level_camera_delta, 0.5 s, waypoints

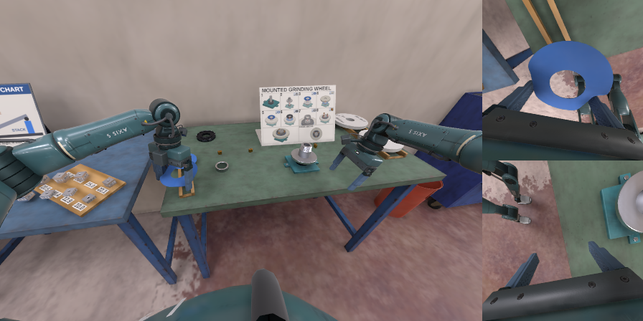R 370 421 434, -29 96 -5, -17 0 99, 96. L -209 367 359, -8 98 -18, 92 0 -39, 103. Base. Camera 497, 0 62 78, 100 0 0

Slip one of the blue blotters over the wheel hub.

R500500500 L500500500500500500499 B514484499
